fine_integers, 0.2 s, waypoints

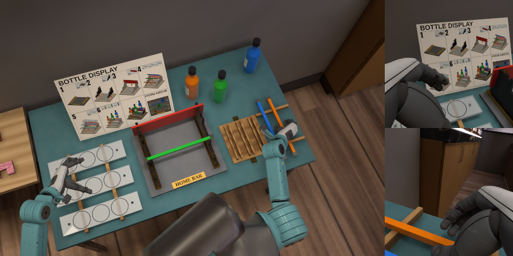R 455 -538 43, 58 -14 -80, -3 -99 16, 25, tips 15 27 124, 21 67 125, 5 67 126. L 474 264 241, 0 -64 -77, -100 0 0, 96, tips 15 12 123, 21 -106 124, 4 -106 125. Base. Camera 32 51 1493, 35 -15 -93, -37 -93 1
45480,-53753,4299,28384,335,9146,2542,1526,2656,12396,2117,6689,12533,458,6708,12566,47365,26365,24078,18128,-18210,6571,9600,1519,1200,12309,2119,-10568,12423,408,-10622,12529,0,0,0

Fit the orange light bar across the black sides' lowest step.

45903,-53843,3097,28385,301,9287,2575,1533,2631,12399,2166,6613,12476,461,6725,12573,47366,26356,24121,18129,-18214,6566,9600,1513,1192,12312,2123,-10561,12426,408,-10614,12531,1,-3,-1
